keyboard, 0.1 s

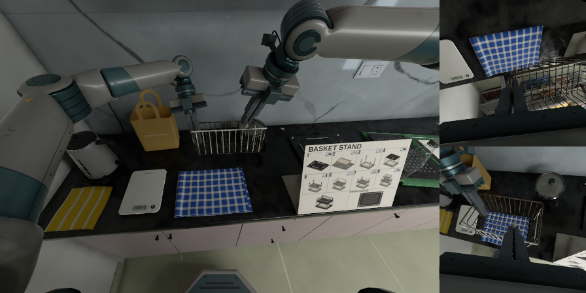R 83 301 407, -24 93 28, 97 21 13, 3. L -86 426 440, 20 84 -51, 98 -16 12, 5. Base. Head 0 46. Camera 1532, 0 72 69, 100 0 0

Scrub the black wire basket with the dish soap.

R> d3 f17 w7 i1 e3 l1 x3 L> r1 w2 i2 e2 l1 x5
